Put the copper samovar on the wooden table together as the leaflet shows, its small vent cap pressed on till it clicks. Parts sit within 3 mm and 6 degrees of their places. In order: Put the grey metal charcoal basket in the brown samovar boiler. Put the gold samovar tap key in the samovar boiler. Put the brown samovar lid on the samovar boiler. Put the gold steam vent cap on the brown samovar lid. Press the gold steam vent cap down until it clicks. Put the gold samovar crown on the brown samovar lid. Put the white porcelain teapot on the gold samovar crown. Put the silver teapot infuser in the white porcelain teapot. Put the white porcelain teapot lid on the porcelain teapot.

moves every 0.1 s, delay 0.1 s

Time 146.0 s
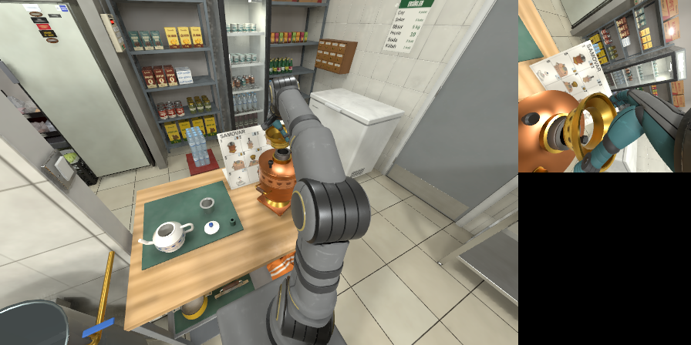C541 R522580394535592515461500592080t513479598i518594601m504592604e526551287

R506514500
hold
hold
Rt498510503
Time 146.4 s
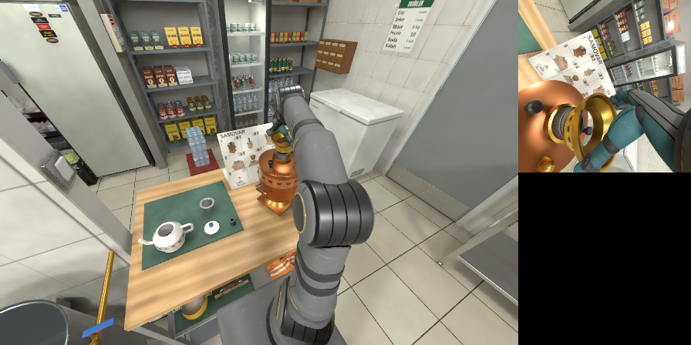C541 R524584393536592515462500593080t513479598i518594601m504592604e526551286

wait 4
R500500500
hold
hold
hold
R499501501499500502500
R499502502499500503500t498508503i499486504m501487502
R499504503498500506500
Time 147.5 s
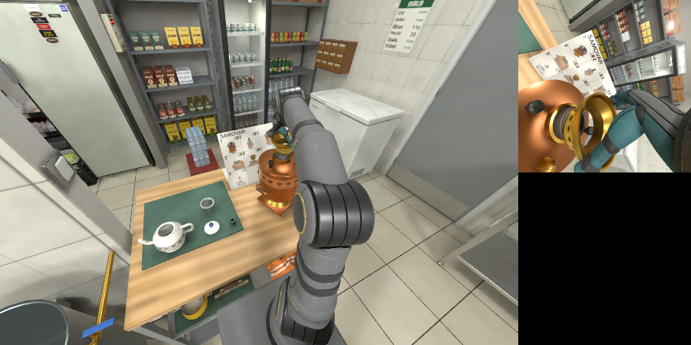C541 R524585393535593514462500593080t513480598i518594601m504593604e526551286

R499505503498500507500
R500507502498500506500
R499508502498500504500
R500510501
